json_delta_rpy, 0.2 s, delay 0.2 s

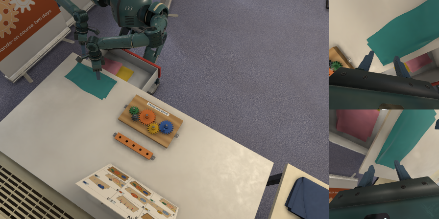R 434 -68 927, 35 3 -94, 64 73 26, 56. L 518 112 926, 19 2 -98, -67 -73 -15, 56. Base. Camera 947 763 1955, -39 -18 -90, -53 85 6

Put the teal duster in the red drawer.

{"right": {"position": {"x": 4.6, "y": 15.9, "z": -1.8}, "rotation": {"roll": -1.8, "pitch": 1.3, "yaw": 7.3}}, "left": {"position": {"x": 9.9, "y": -13.9, "z": -2.3}, "rotation": {"roll": -1.2, "pitch": 2.0, "yaw": 7.2}}}
